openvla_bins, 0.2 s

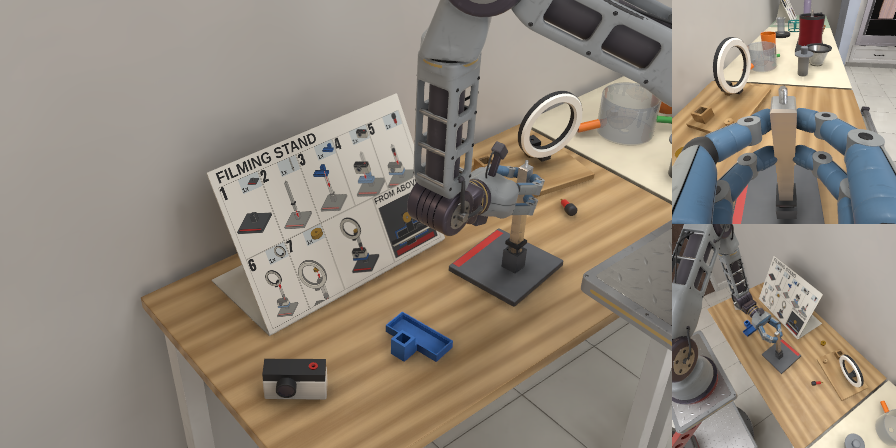R 324 -66 1457, 66 -15 73, 72 40 -57, 11, tips 19 -13 145, 18 14 145, -18 14 145, -18 -13 145. Camera 1030, -2 -80 -60

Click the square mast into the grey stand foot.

128 131 130 128 128 128 0 128 128 128 128 128 128 128 128 128 128 128 128
